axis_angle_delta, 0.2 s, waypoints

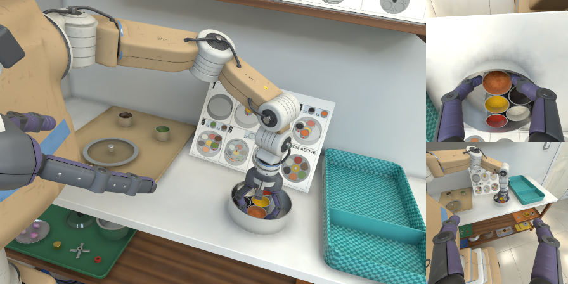R 279 -28 457, 18 86 -47, 96 -25 -8, 126, tips 0 -74 146, 0 74 147. L 434 444 48, 0 3 -100, -100 -4 0, 47, tips 0 32 146, 0 -32 146. Base. Camera 473 -286 659, -21 84 -50, 94 31 12

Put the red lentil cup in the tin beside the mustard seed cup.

right position: 0.0 0.0 0.0; rotation: 0.68 -0.71 0.18 0.1
left position: -0.1 0.0 -0.4; rotation: 0.23 -0.96 -0.16 0.1; gripper: 3.3; thumb: 0.0 -1.0 -0.2; index: 0.0 1.4 -0.3
base: 0.0 0.0 0.0
